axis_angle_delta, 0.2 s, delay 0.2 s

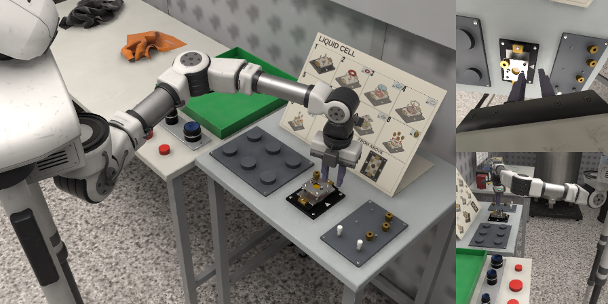R 798 -92 90, 0 1 -100, 59 -81 -1, 27. Base. Camera 188 -878 1006, 30 70 -64, 91 -42 -4

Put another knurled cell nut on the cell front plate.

position: 0.5 -5.3 -0.1; rotation: 0.00 0.00 1.00 39.8
base: 0.0 0.0 0.0
